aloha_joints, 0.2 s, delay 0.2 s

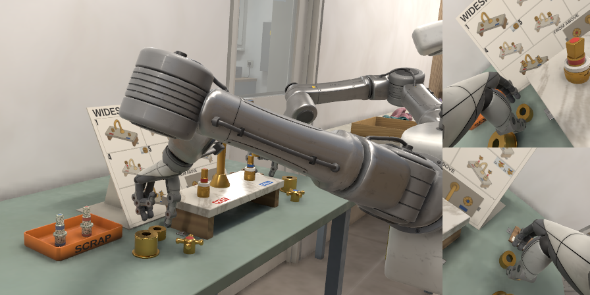R joints 93 80 -89 105 -105 55 -127, 630 -287 50, 0 0 -100, 100 1 0, 46, tips 14 20 134, 25 82 136, 7 82 135, -11 44 72. L joints 102 77 -96 116 -109 58 -111, 584 232 50, 0 0 -100, -100 0 0, 45, tips 14 -20 134, 26 -81 135, 7 -81 135, -11 -43 71. Torso joints 556. Base. Camera -112 996 428, 56 -80 -21, -81 -58 5
[1.773, 1.338, -1.682, 2.020, -1.903, 1.018, -1.930, 0.44, 0.014, -0.020, 0.134, 0.026, -0.081, 0.135, 0.007, -0.081, 0.135, -0.011, -0.043, 0.071, 1.618, 1.390, -1.558, 1.840, -1.830, 0.967, -2.208, 0.44, 0.014, 0.020, 0.134, 0.025, 0.082, 0.136, 0.007, 0.082, 0.135, -0.011, 0.044, 0.072, 0.556, 0.000, 0.000, 0.000]

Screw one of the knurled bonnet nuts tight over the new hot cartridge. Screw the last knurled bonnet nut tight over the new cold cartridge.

[1.750, 1.327, -1.687, 2.017, -1.932, 1.005, -1.912, 0.38, 0.015, -0.025, 0.134, 0.026, -0.079, 0.135, 0.007, -0.078, 0.135, -0.011, -0.043, 0.071, 1.601, 1.379, -1.562, 1.846, -1.859, 0.956, -2.182, 0.40, 0.014, 0.023, 0.134, 0.025, 0.078, 0.136, 0.007, 0.078, 0.135, -0.011, 0.043, 0.071, 0.556, 0.000, 0.000, 0.000]
